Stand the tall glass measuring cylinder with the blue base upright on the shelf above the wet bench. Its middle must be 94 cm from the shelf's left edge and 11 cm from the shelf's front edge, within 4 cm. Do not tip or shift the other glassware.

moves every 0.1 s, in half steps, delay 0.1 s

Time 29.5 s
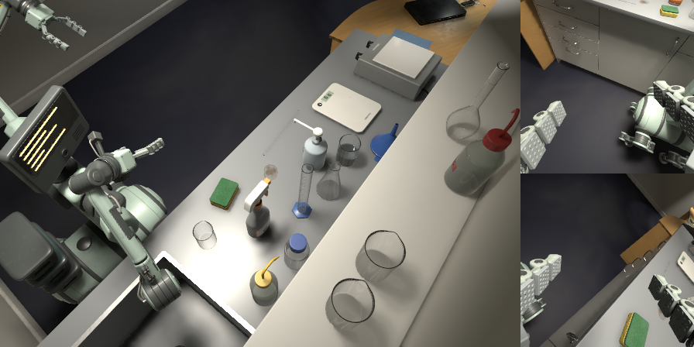C557 R403693402520555581595468499116e422724308 L318693525576561475488475404116e221709496

hold
R500496500 L500496500
R500484500e500484500 L500484500e500484500
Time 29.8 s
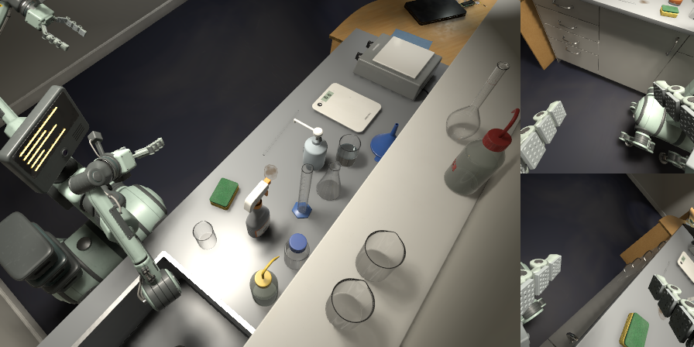C557 R403693402519555581595468499116e422724308 L318693525576561475488475404116e221709496

R500470500e502470501 L500470500e500470500
R500458500e498458499 L500456500e500458500
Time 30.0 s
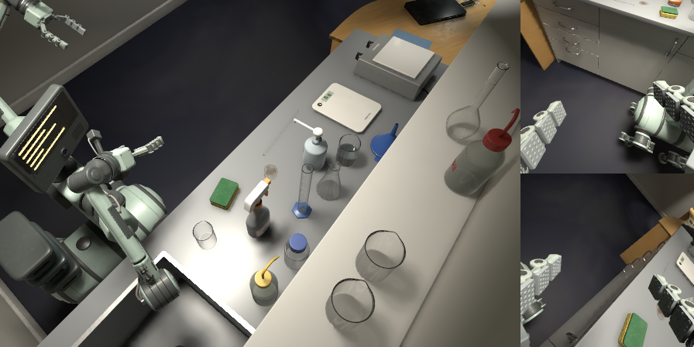C557 R403690402519555581595468499116e422723308 L318690525576560475488475404116e221707496

R500450500e488448493 L500448500e504450499
R500452500e493452496 L500452500e502452500
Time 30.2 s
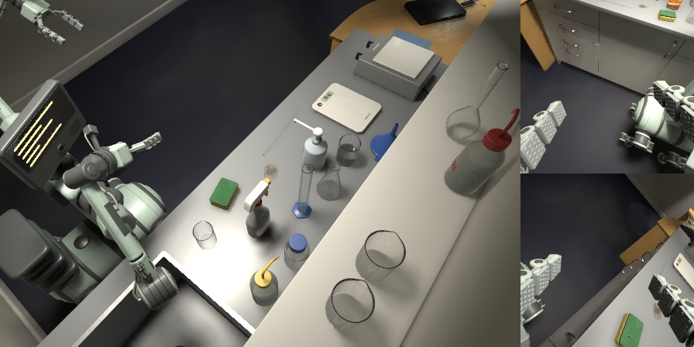C557 R403685402519555581595468499116e421718307 L318685525576560475488475404116e222703496

R500456500e500458500 L500458500e500458500
R500460500e502460501 L500462500e500460500
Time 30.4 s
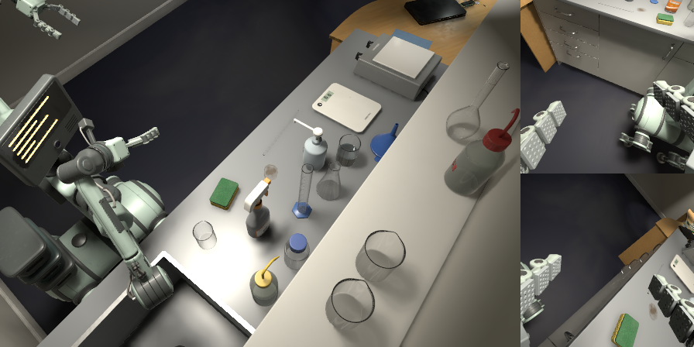C557 R403680402519556581595468499116e420712307 L318680525576561475488475404116e222697496

R500462500e502462501 L500462500e500462500
R500460500e500462500 L500460500e500462500
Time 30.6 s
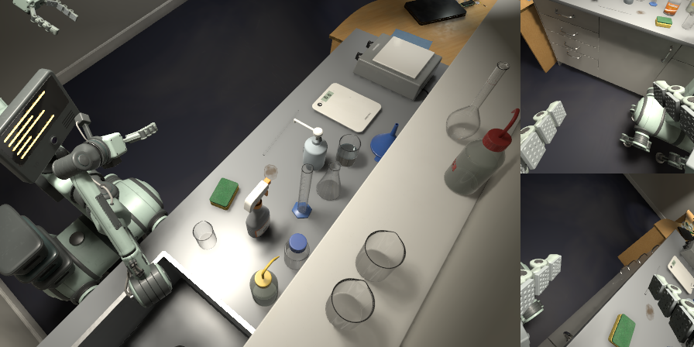C557 R403675402519556581595468499116e420708307 L318676525576561475488475404116e222693496

R500462500e500462500 L500462500e500462500
R500464500e502464501 L500464500e500462500
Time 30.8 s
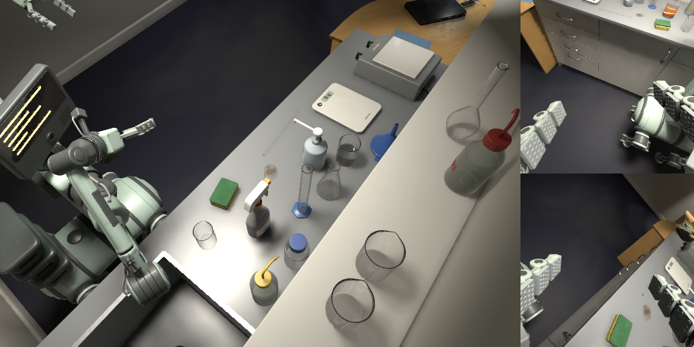C557 R403671402519555581595468499116e420704307 L318671525576561475488475404116e222688496

R500466500e505466503 L500466500e498464500
R500472500e515472509 L500472500e496470501
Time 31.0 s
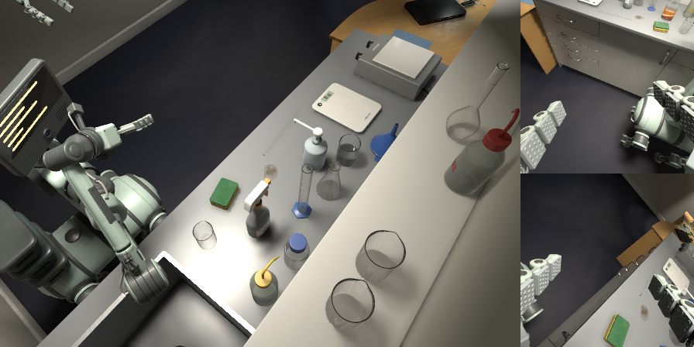C557 R403667402519555581595468499116e420700307 L318667525576561475488475404116e222684496

R500486500e512486507 L500486500
hold
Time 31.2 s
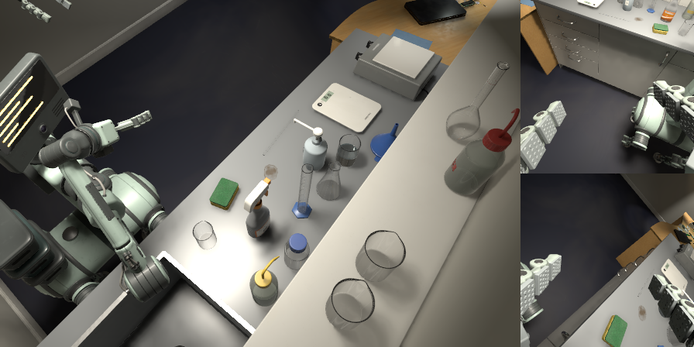C557 R403664402520555581595468499116e422696308 L318664525576561475488475404116e221681496

hold
hold
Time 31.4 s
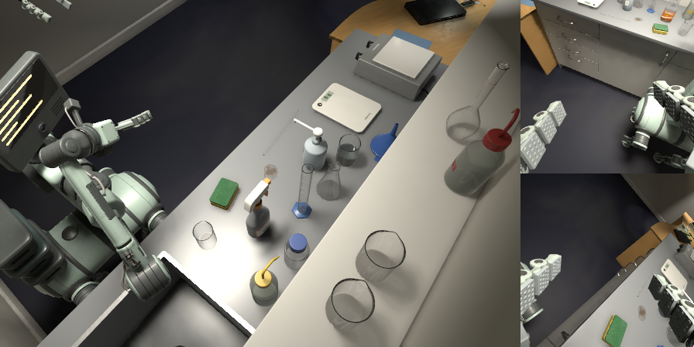C557 R403665402520555581595468499116e422696308 L318665525576561475488475404116e221680496

hold
R514506499498508499500
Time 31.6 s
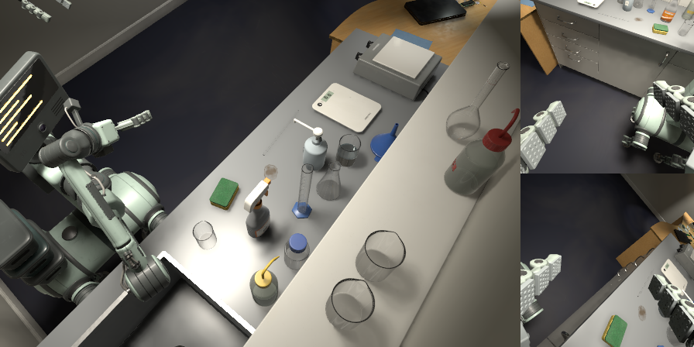C557 R403664402520555581595468499116e422696308 L318665525576561475488475404116e221680496

R531514498495518497493
R551522499493530498500
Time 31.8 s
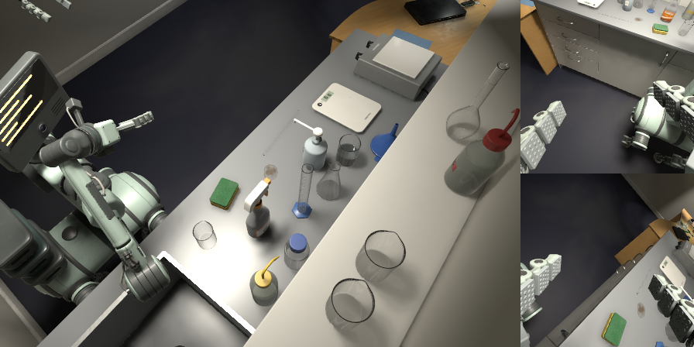C557 R405665402523556579595468495116e422696308 L318665525576561475488475404116e221680496

R572530498491540498486
R590540498492552500500
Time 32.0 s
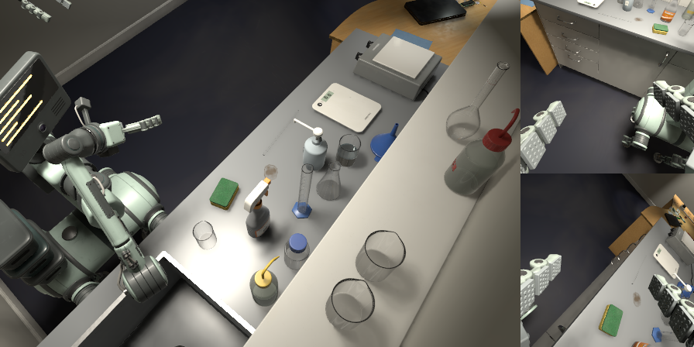C557 R412668402533558574593467484115e421695307 L318664525576561475488475404116e221680496

R600544497492560502484
R604544496492564502500
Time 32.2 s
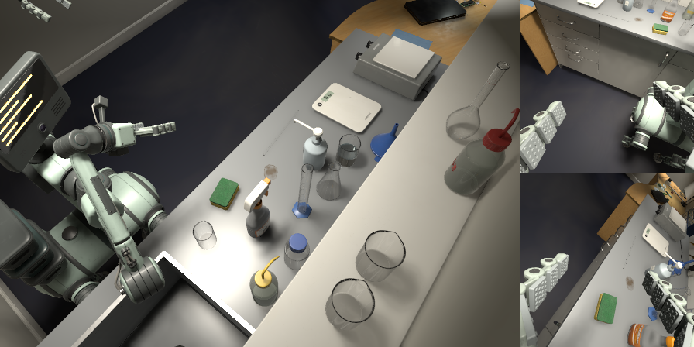C557 R422673402547560564588466467100e420694306 L318664525576561475488475404116e221680496

R606544494494568501492
R605544492500568498500
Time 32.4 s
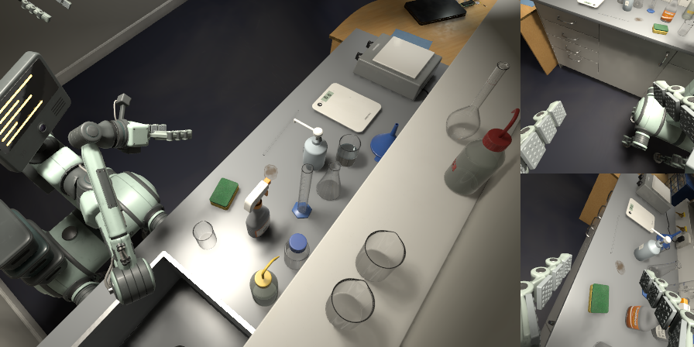C557 R433678401560563549578466447094e416690305 L318664525576561475488475404116e221680496

R605544492500566494491
R604546494501566489500
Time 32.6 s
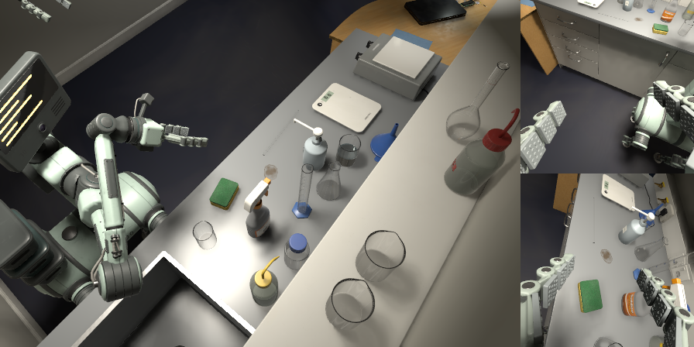C557 R445683400571562532562466429088e412683304 L318664525576561475488475404116e221680496

R602546497505566486491
R600548497510564483500e516414570
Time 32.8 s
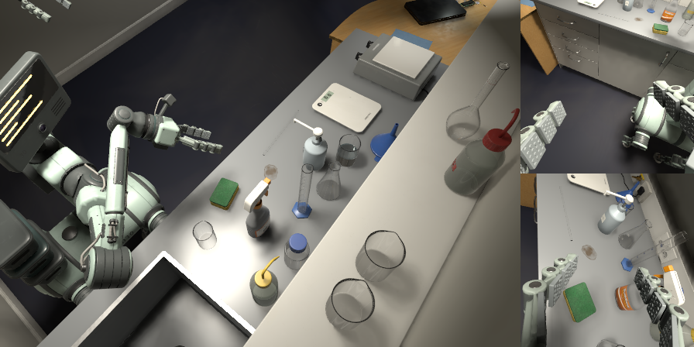C557 R456688400579559513541464416081e409672307 L318664525576561475488475404116e221680496

R603548499515564478500
R602550497522564474500
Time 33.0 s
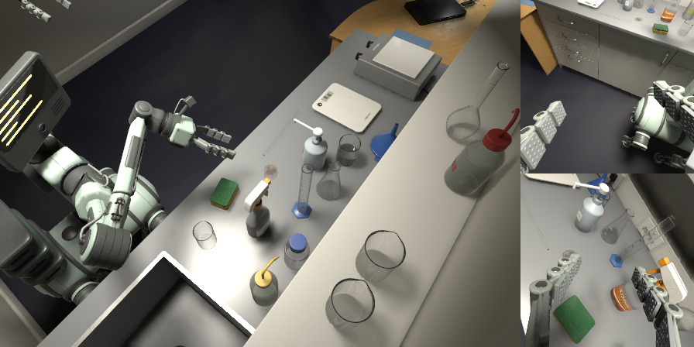C557 R467693399584554495517465408075e410663315 L318664525576561475489475404116e221680496

R600550495525562469500
R599552492524560465500
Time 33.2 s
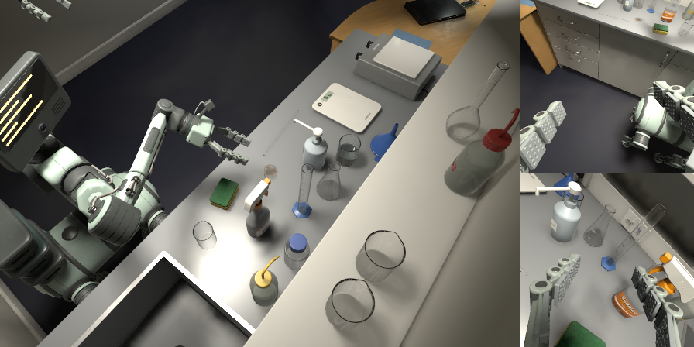C557 R479698399586546478490473404075e415655326 L318665525576561475489475404116e221680496

R596552488520556464500
R583546487514548466500
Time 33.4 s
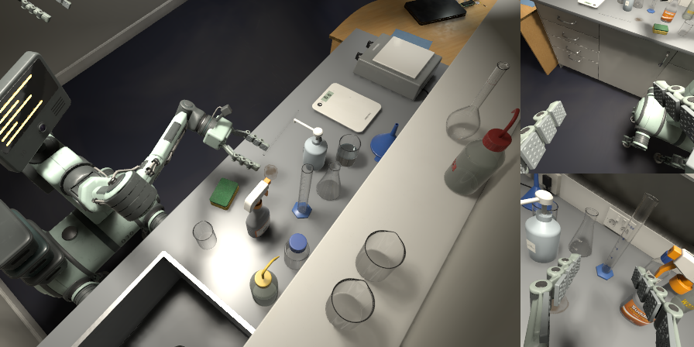C557 R489704398585537462466484408075e422652339 L318664525576560475489475404116e221680496

R569538489509540471500
R551528491507528478500
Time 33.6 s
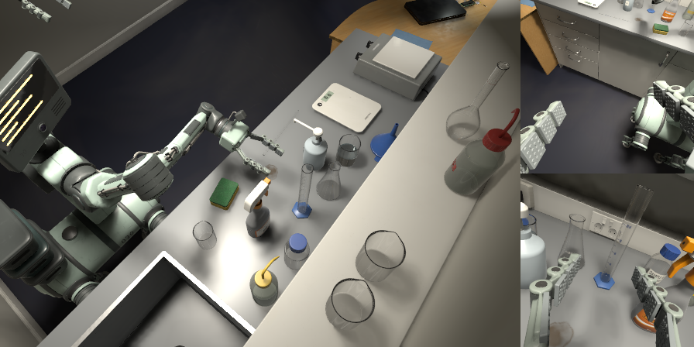C557 R498709396581529449448493415075e429653351 L318664525576561475489475404116e221680496

R533520494504518484500
R516510496
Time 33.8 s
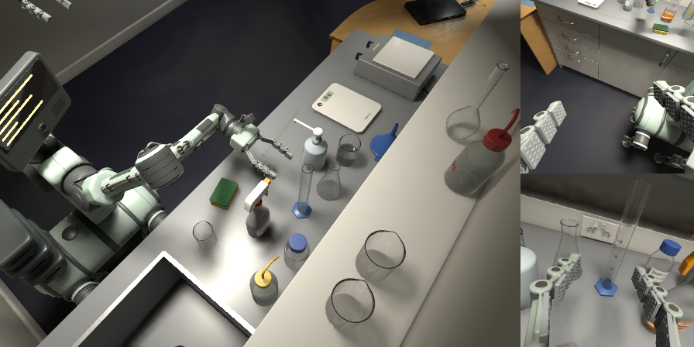C557 R503711395577524441440498420075e433655359 L318665525576561475489475404116e221680496

hold
R500500500500500500500
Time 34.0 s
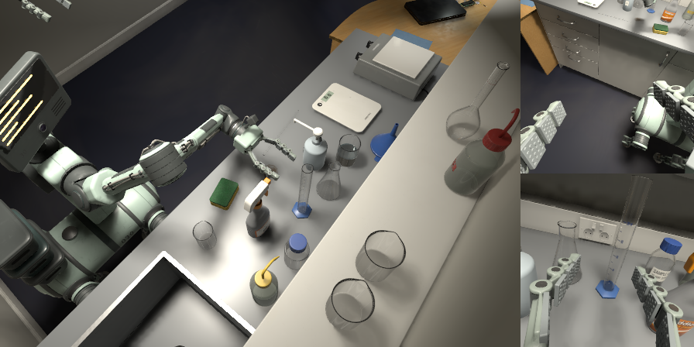C557 R504712395577523440438500421075e434656361 L318664525576561475488475404116e221680496

hold
hold
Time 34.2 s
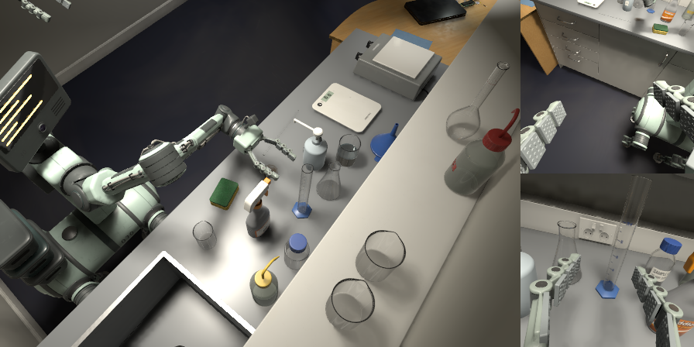C557 R504712395577523440438500421075e434656361 L318664525576561475488475404116e221680496

R507502488498502499500
R518504473497506497500
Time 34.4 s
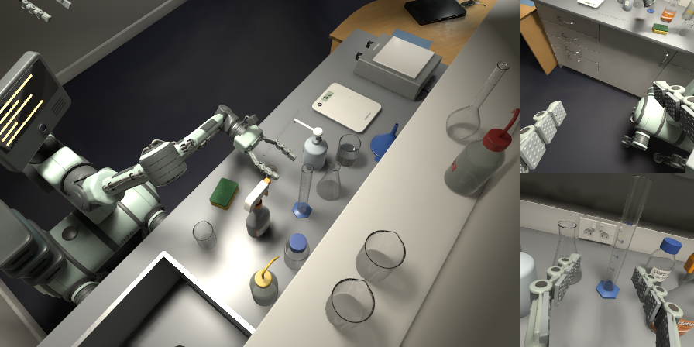C557 R504712395577523440438500421075e434656361 L318664525576561475488475404116e221680496

R530510457494510493500
R538512447492514492500
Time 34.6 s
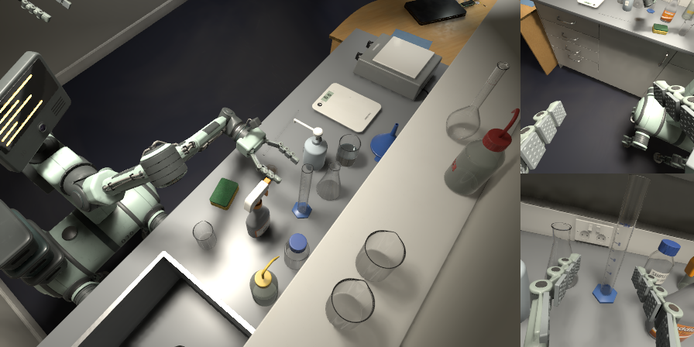C557 R507713391575520437436500423075e435657361 L318664525576561475488475404116e221680496

R543512442492514492500
R543510442494512493500
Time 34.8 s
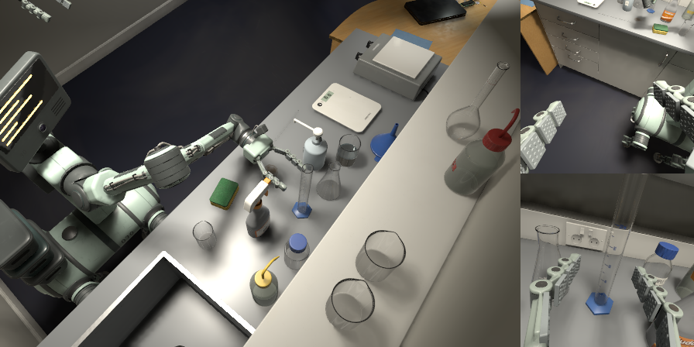C557 R512714385572516432432499427075e436659361 L318664525576561475488475404116e221680496

R537510449497508495500
R531508461497504497485
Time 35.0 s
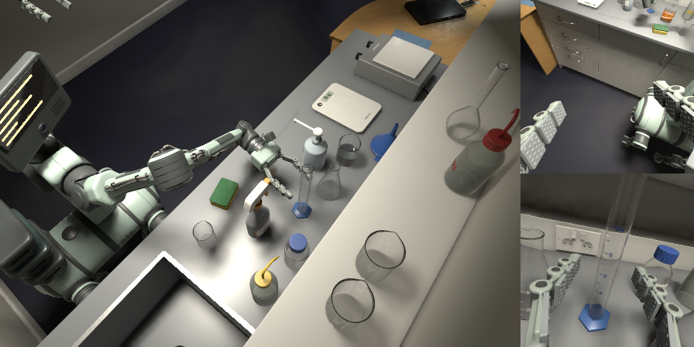C557 R516715379569513429428500430075e438661360 L318664525576560475488475404116e221680496

R524504473
R516504482
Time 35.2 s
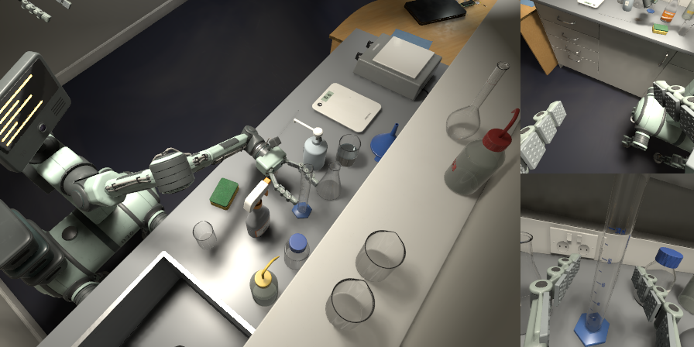C557 R519716375568511428428500431075e438662359 L318664525576560475488475404116e221680496

R508500490
hold
